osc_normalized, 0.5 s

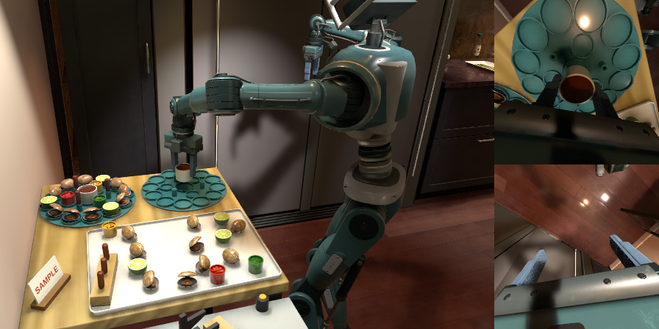R 324 -451 257, 0 0 -100, 0 100 0, 110. L 501 267 71, -1 1 -100, -100 1 1, 53. Base. Camera -159 1307 671, 36 -83 -42, -91 -41 4

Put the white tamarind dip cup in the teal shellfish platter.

[0.000, 0.000, 0.000, 0.000, 0.000, 0.000, -1.00, 0.004, 0.000, -0.071, 0.000, 0.000, 0.000, 0.10, 0.000, 0.000, 0.000]
